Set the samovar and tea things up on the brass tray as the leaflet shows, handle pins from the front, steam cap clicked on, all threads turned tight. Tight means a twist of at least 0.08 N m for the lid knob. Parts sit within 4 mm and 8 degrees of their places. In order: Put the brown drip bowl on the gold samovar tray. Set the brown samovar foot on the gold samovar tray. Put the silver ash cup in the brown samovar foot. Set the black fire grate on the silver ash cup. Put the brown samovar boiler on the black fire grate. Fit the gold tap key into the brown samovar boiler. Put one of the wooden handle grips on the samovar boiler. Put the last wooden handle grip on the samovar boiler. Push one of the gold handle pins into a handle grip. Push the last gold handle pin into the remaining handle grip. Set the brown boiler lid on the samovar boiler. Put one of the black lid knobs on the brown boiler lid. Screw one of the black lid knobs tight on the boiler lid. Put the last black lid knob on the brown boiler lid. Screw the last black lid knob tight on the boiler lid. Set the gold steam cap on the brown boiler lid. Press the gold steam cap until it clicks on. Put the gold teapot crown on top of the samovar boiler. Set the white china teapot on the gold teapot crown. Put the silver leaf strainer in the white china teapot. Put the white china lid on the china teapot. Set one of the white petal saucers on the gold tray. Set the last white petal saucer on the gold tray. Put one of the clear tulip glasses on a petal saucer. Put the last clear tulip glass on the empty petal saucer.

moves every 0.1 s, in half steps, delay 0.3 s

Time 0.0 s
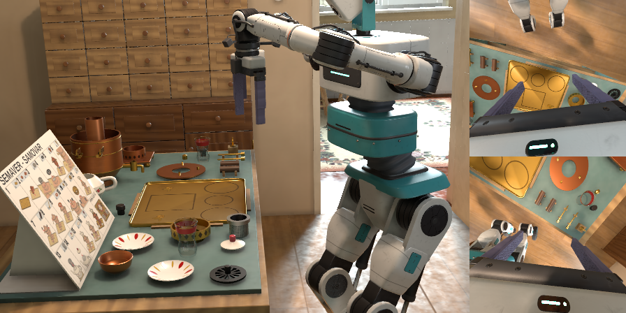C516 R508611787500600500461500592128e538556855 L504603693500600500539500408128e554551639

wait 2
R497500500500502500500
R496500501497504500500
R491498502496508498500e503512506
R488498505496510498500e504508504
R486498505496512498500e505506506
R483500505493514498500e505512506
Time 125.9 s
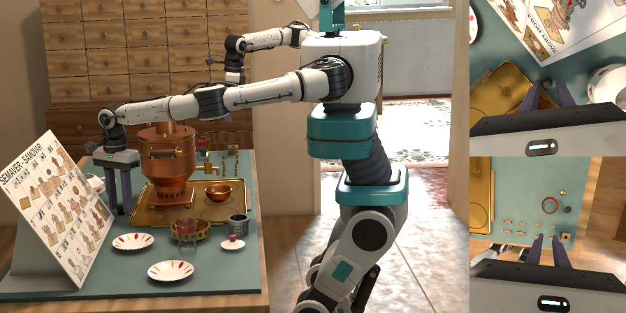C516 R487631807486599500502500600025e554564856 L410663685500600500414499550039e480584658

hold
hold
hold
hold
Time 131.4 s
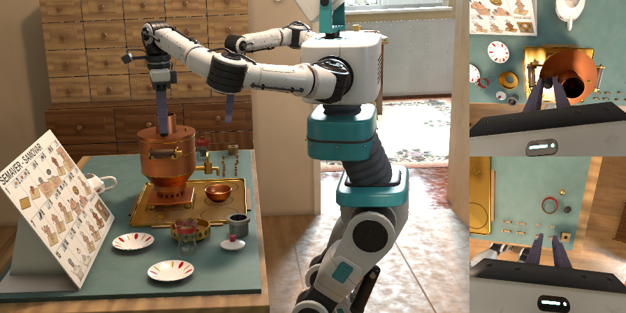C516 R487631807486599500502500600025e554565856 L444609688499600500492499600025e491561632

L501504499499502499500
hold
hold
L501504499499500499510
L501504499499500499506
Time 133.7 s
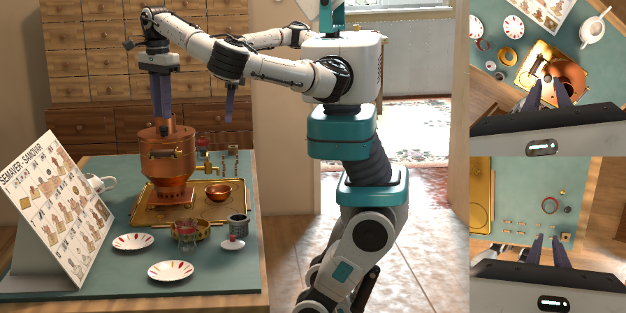C516 R487631807486599500502500600025e554564856 L444599688500600500427500568031e492554634

L500502500500392500500
L500498500500392500500
L500498500500394500500e504488502
L500500500500394500500
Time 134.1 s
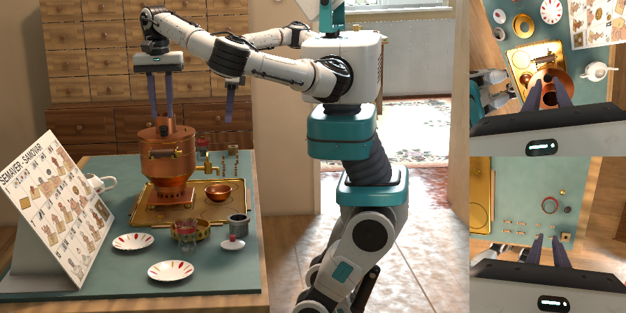C516 R487631807486599500502500600025e554564856 L444599688500600500400500496031e492552634

L500500500500394500500
L500500500501394499500
L500500500501394499500e504488502
L500500500500394500500
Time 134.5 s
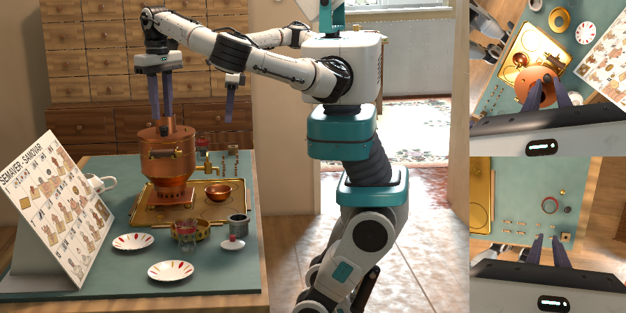C516 R487631807486599500502500600025e554565856 L444599688500600500434500425031e493549634

L500500500500394500500
L500502500500394500500e503488503
L500500500500394500500
L501498501500394500500
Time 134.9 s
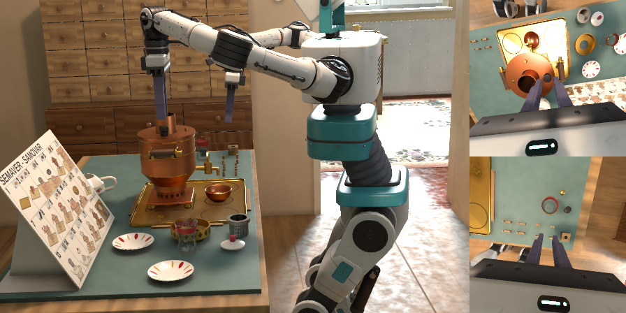C516 R487631807486599500502500600025e554565856 L444598688500600500507500400031e494548634

L500500500500394500500
L499500499500394500500e507484502
L500500500501394501500
L500500500501394501500
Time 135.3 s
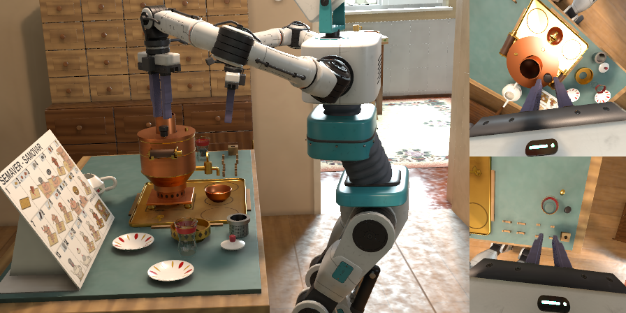C516 R487631807486599500502500600025e554565856 L445599688500600500576500435031e495546634

L500504500501400499500
L500522500501438499500
L500540500500478500500e500506494
L501544499
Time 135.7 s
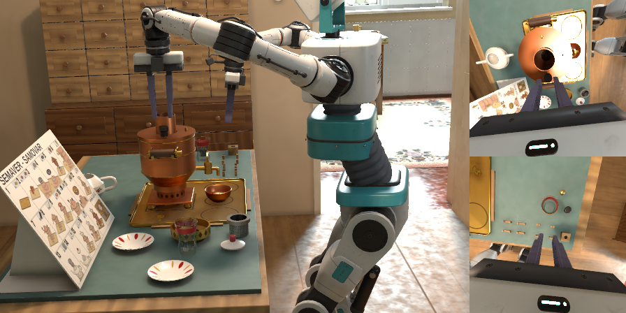C516 R487631807486599500502500600025e554564856 L444599688499600500600501509031e496543634

L500536500
L500524500
hold
hold
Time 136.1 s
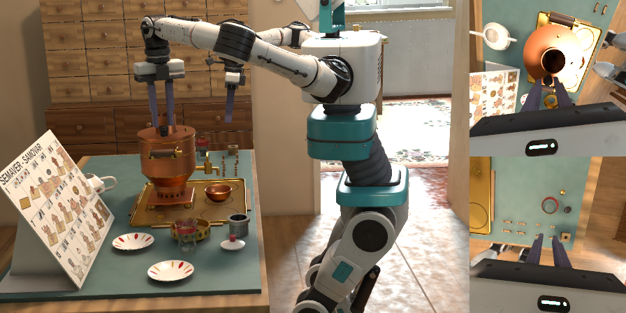C516 R487631807486599500502500600025e554565856 L444605688500600500593500537031e496544633

L500498500500500500486
hold
hold
hold
hold
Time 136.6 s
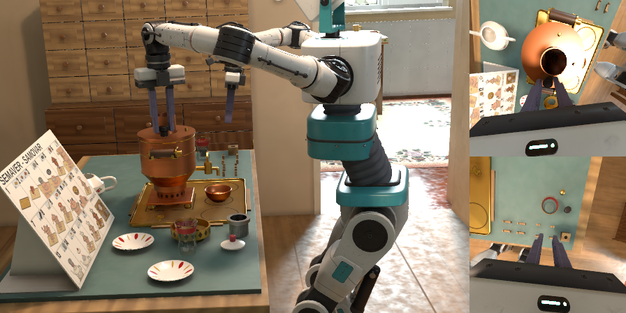C516 R487631807486599500502500600025e554565856 L444608688500600500593500537031e496546633

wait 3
L499502501500500500490
L499504501500508500500
L500506500500544500500
L500506500500584500500
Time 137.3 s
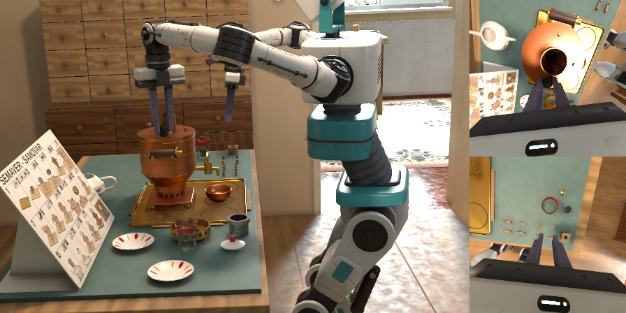C516 R487631807486599500502500600025e554565856 L444608688500600500593500537025e496546633

L500506500500604500500e497510497
L500506500500606500500
L501506501500608500500
L501506501500608500500e499512496
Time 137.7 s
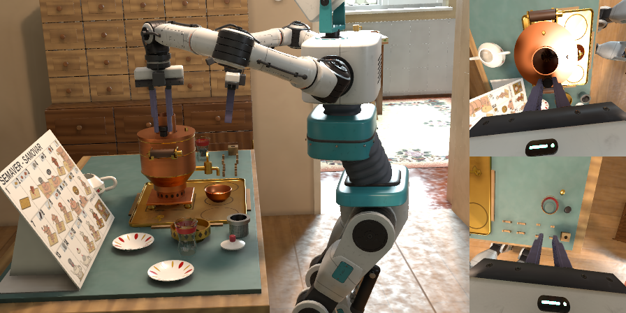C516 R487631807486599500502500600025e554564856 L444608688500600500600500496025e495547633

L503506500500608500500
L501506499500608500500
L501506499500608500500e499508496
L501504499500608500500
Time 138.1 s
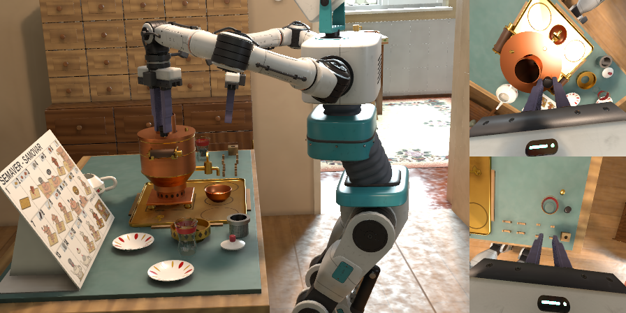C516 R487631807486599500502500600025e554565856 L444608688500600500567500426025e494549632

L501504499499608499500
L501504499499606499500
L501504499500606500500e497506500
L501504499500608500500
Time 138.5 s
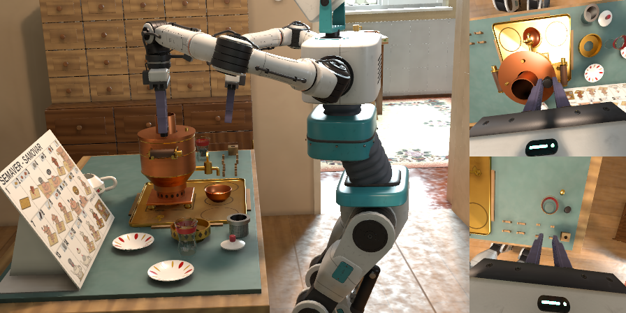C516 R487631807486599500502500600025e554565856 L444608688499600500493500400025e494551632

L500504497499608499500
L500504497499608499500e497508500
L500504497499608501500
L500504497499608501500
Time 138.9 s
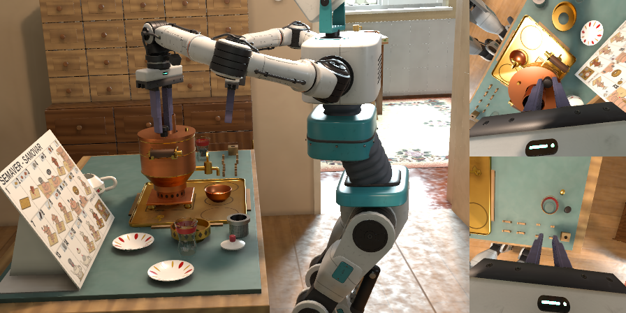C516 R487631807486599500502500600025e554565856 L444608688500600501424500435025e493553632

L500504497500606500500e499506499
L500504497500606500500
L500504497499608501500
L499504499499608501500e499508499
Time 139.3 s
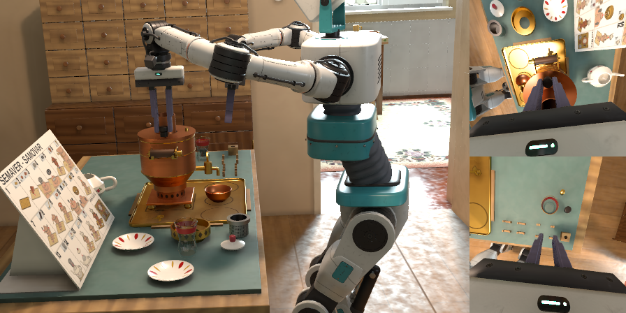C516 R487631807486599500502500600025e554565856 L445608688500600500400500509025e492555632

L499504499500606500500
L499504499500606500500
L499504499500606500500e502506496
L499504499500600500500
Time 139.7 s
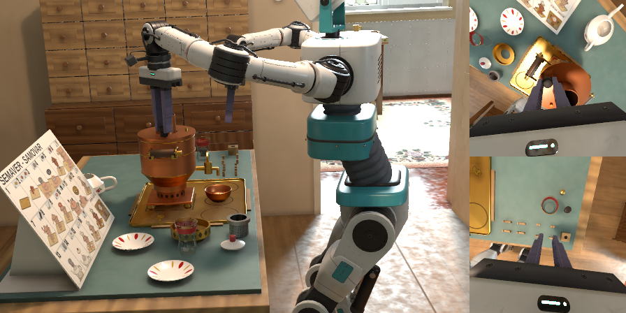C516 R487631807486599500502500600025e554564856 L445608688500600500437500578025e492556632

L499504499500562500500
L497504500500522500500
L497504500500504500500
hold
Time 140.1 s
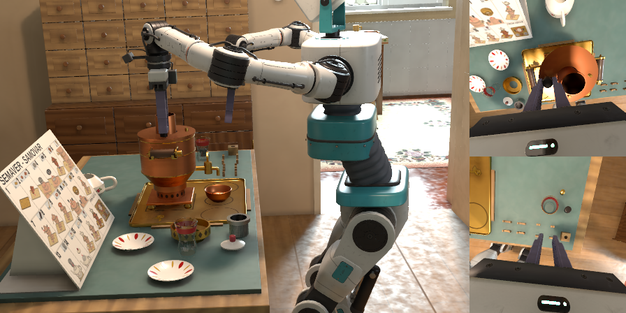C516 R487631807486599500502500600025e554565856 L445608688500600500506500600025e492557632

L500504500500500500510
L500504500500500500506
hold
hold
L500498500
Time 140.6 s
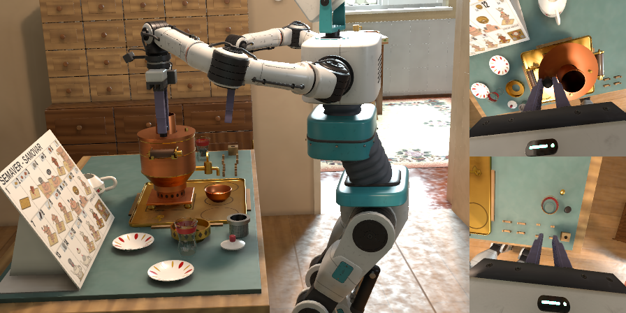C516 R487631807486599500502500600025e554565856 L444608688500600500510500599025e491558632

L500476500
L500456500
L500452500500500500503
L500458500500492500500
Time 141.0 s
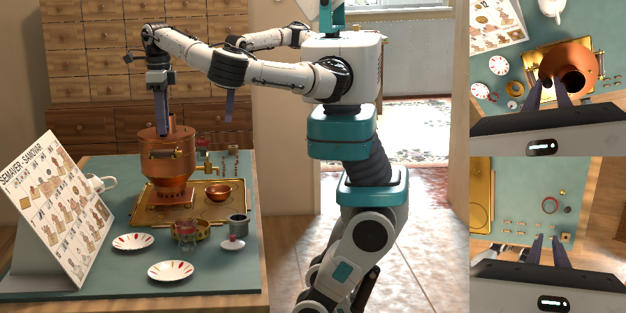C516 R487631807486599500502500600025e554565856 L444609688500600500510500599031e491558632

L500476500500456500500e504480504
L500492500500416500500e506484500
L500500500500396500500e504490499
L500502500500394500500
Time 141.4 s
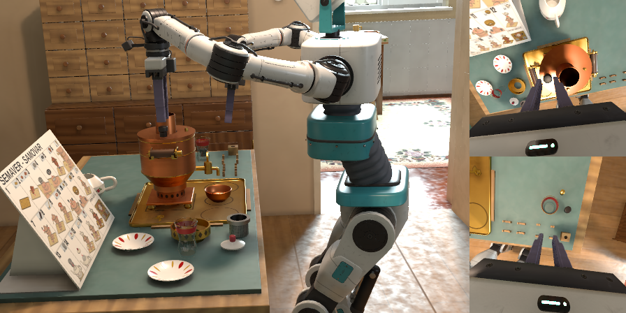C516 R487631807486599500502500600025e554565856 L444599688500600500508500600031e491555634

L500500500500394500500
L500500500500394500500e504492499
L500500500500394500500
L500500500500394500500
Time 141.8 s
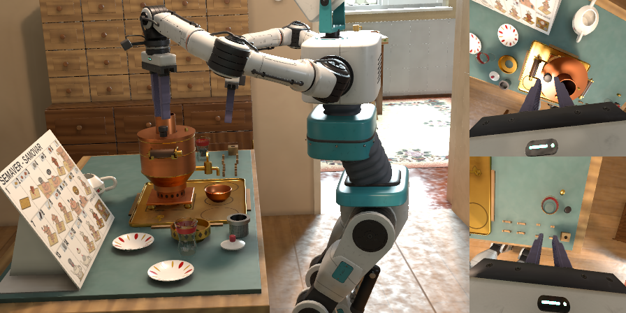C516 R487631807486599500502500600025e554564856 L444599688500600500442500581034e492552634

L500500500500394500500e504488502
L500500500500394500500
L500500500500394500500
L500502500501394499500
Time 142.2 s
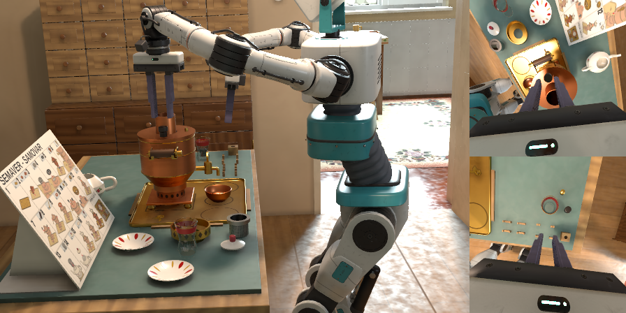C516 R487631807486599500502500600025e554565856 L444599688500600500401500515034e493551634

L500500500501394499500e506488500
L500500500500394500500
L500498500500394500500
L500500500500394500500e504490499
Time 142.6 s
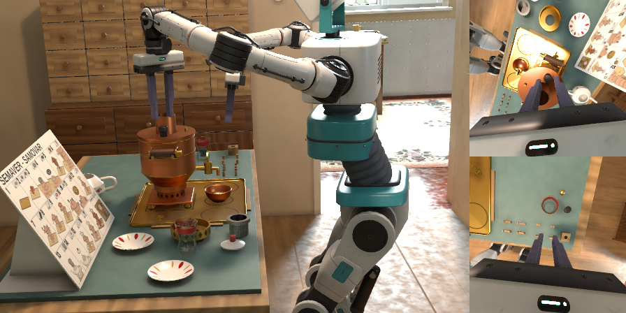C516 R487631807486599500502500600025e554565856 L444599688500600500420500440034e493549634

L500500500500392500500
L501500501500394500500
L500502500500394500500e507488502
L499500499500394500500
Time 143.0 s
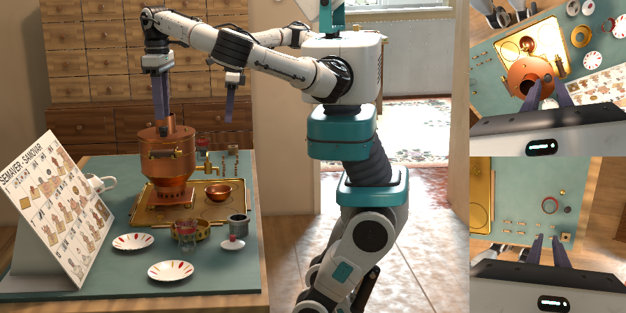C516 R487631807486599500502500600025e554565856 L444599688500600500487500401034e494547634

L500498500501394501500
L500500500501394501500e506488500
L500500500501394499500
L500500500501394499500
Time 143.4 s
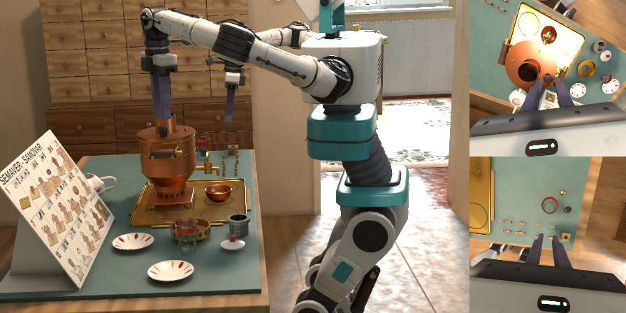C516 R487631807486599500502500600025e554565856 L444599688500600500562500422034e495544634

L500500500500394500500e507484502
L500502500500400500500
L501520501500438500500
L500542500500478500500
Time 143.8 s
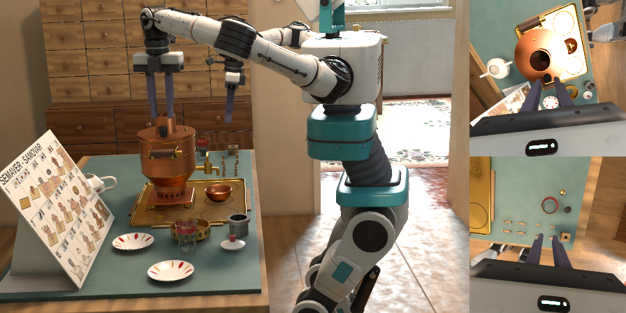C516 R487631807486599500502500600025e554565856 L444599688500600500599500490034e496542635

L499548499
L500540500
L500522500
hold
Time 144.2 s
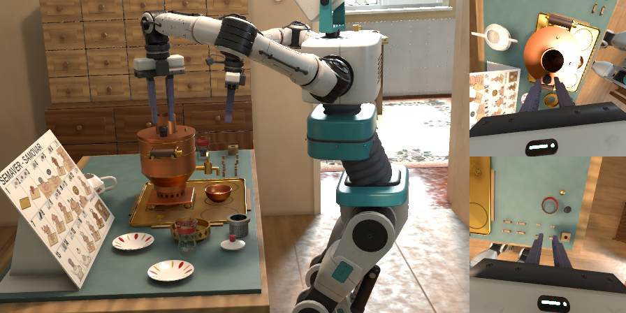C516 R487631807486599500502500600025e554564856 L445603688500600500593500537034e497542634

L500500500
L500500500500500500483
hold
hold
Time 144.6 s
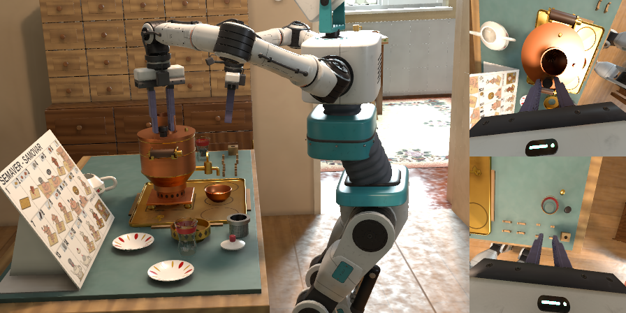C516 R487631807486599500502500600025e554564856 L444608688500600500593500536034e496544633

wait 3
L500504500
L500506500500508500500
L500506500500544500500e501502499
L500506500500584500500
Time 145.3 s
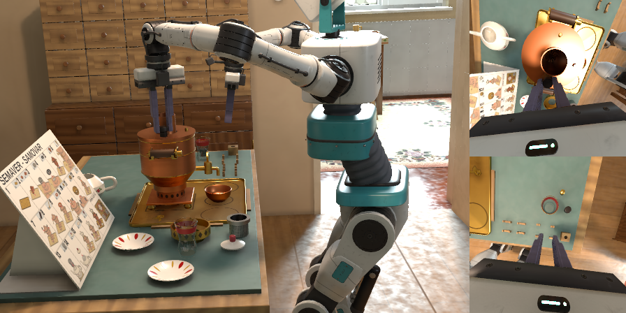C516 R487631807486599500502500600025e554564856 L444608688500600500593500537025e496544633

L500506500500604500500
L500506500500606500500e496512496
L500506500500608500500
L500506500500608500500
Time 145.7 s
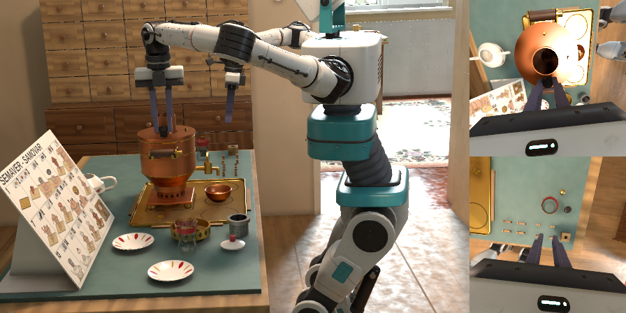C516 R487631807486599500502500600025e554565856 L444608688500600500600500496025e496545633

L501506499500608500500e497510497
L501506499500608500500
L500506500500608500500
L500506500500608500500
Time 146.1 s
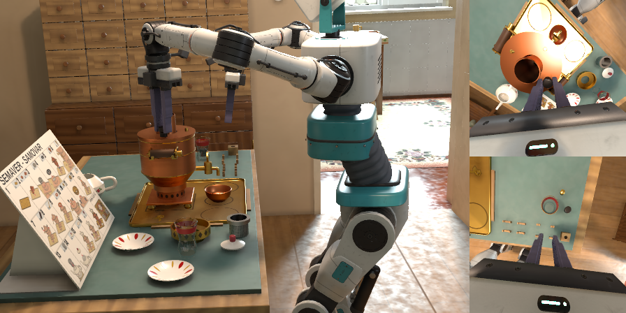C516 R487631807486599500502500600025e554565856 L444608688500600500567500426025e495547633

L501506499500608500500e497508497
L501506499500608500500
L501506499500608500500
L501506499500608500500e497508500
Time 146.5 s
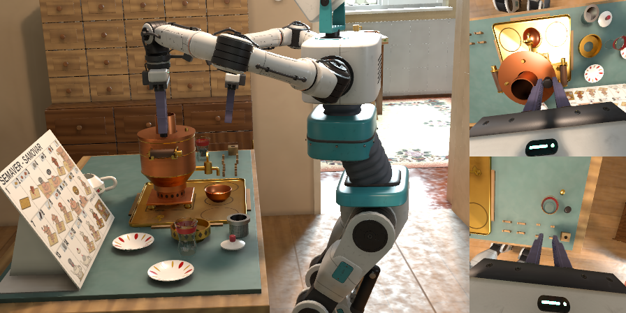C516 R487631807486599500502500600025e554565856 L444609688500600500494500400025e494550632

L501506499499608499500
L501504499497608500500
L501504499499608501500
L501504499500608500500e499506499
